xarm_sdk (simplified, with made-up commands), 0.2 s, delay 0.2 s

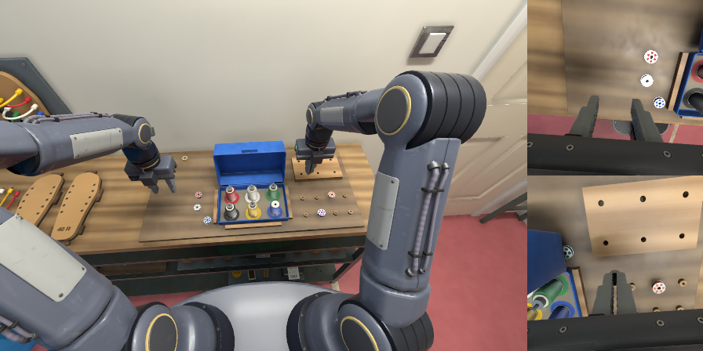R 515 -191 106, 0 0 -100, 0 -100 0, 4. L 442 258 144, 0 0 -100, 0 -100 0, 40. Base. Head -4 53. Camera 47 -5 716, 59 -4 -80, -7 -100 0
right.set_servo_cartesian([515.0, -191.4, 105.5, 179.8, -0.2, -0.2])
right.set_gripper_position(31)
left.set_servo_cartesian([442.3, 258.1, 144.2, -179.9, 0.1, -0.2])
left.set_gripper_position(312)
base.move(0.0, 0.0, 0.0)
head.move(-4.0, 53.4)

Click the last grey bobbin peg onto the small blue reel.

right.set_servo_cartesian([449.4, -114.8, 122.6, 180.0, 0.1, -0.3])
right.set_gripper_position(0)
left.set_servo_cartesian([442.2, 258.4, 144.1, -179.9, 0.1, -0.2])
base.move(-0.2, -0.2, 0.0)
head.move(-3.9, 53.3)
